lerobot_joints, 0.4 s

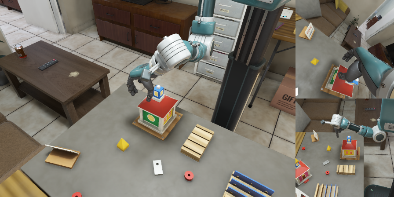R joints 8 -9 -21 107 -47 -115 78, 443 -108 946, 1 0 -100, 21 -98 0, 46, tips 15 16 125, 23 77 126, 6 77 125, -10 39 64, -21 39 59. Torso joints 840. Base. Camera 782 314 1425, -48 -55 -68, -75 67 -1
{"j1.pos": 8.3, "j2.pos": -8.5, "j3.pos": -20.9, "j4.pos": 106.6, "j5.pos": -47.2, "j6.pos": -115.4, "j7.pos": 78.3, "grip.pos": 48, "thumb_x.pos": 15.2, "thumb_y.pos": 15.9, "thumb_z.pos": 124.5, "index_x.pos": 23.0, "index_y.pos": 77.3, "index_z.pos": 126.0, "middle_x.pos": 6.1, "middle_y.pos": 77.2, "middle_z.pos": 125.4, "ring_x.pos": -9.9, "ring_y.pos": 39.2, "ring_z.pos": 64.5, "little_x.pos": -21.2, "little_y.pos": 38.7, "little_z.pos": 59.2, "t1.pos": 839.8, "forward.pos": 0.0, "left.pos": 0.0, "turn_left.pos": 0.0}

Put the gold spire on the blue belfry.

{"j1.pos": 21.9, "j2.pos": -2.9, "j3.pos": -24.9, "j4.pos": 83.8, "j5.pos": -31.6, "j6.pos": -111.1, "j7.pos": 94.2, "grip.pos": 48, "thumb_x.pos": 15.3, "thumb_y.pos": 16.1, "thumb_z.pos": 124.5, "index_x.pos": 23.1, "index_y.pos": 76.7, "index_z.pos": 125.9, "middle_x.pos": 6.1, "middle_y.pos": 76.9, "middle_z.pos": 125.3, "ring_x.pos": -9.9, "ring_y.pos": 39.7, "ring_z.pos": 65.0, "little_x.pos": -20.9, "little_y.pos": 38.7, "little_z.pos": 59.4, "t1.pos": 840.5, "forward.pos": 0.0, "left.pos": 0.0, "turn_left.pos": 0.0}
